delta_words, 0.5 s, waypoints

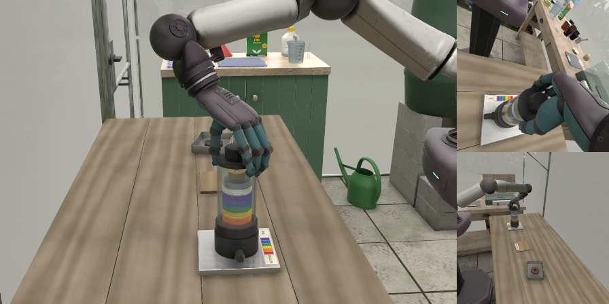R 17 322 822, 0 100 0, 89 0 -46, 65, tips 15 5 124, 21 85 126, 4 86 125, -13 81 122, -28 90 109. Base. Camera 499, 0 35 94, 100 0 0

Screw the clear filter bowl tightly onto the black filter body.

R right 2 near 2 cw 63 close 17t501524498i499488499m500491499r500499500l500497500 B500500500
